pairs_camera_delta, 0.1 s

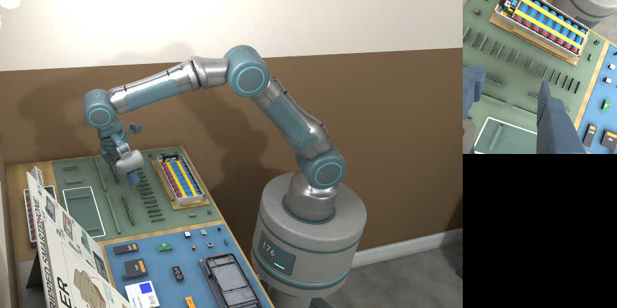R -272 70 1442, 22 73 65, 51 48 -71, 86. Base. Camera 958, 13 -82 -55

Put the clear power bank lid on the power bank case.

position x=-28 y=+9 z=-18 rotation rx=-5.2 ry=+14.2 rz=+13.7 | base forward=+0 left=+0 turn_left=+0.0
